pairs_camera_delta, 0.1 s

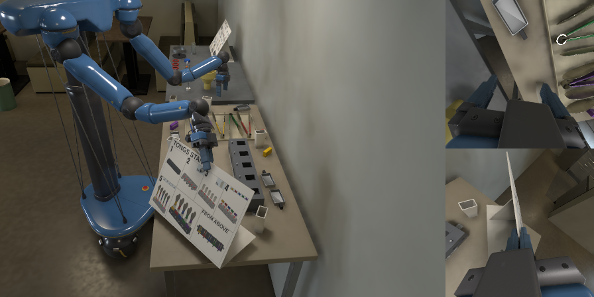R -51 65 1115, 17 97 -20, -60 -6 -80, 7. L -4 -367 2011, -4 81 58, -41 52 -75, 94. Base. Camera 992, 4 -81 -58

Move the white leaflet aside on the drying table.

R: position x=+1 y=+8 z=+3 rotation rx=+0.0 ry=-1.2 rz=-0.1 grip=-7 | L: position x=+0 y=+0 z=+0
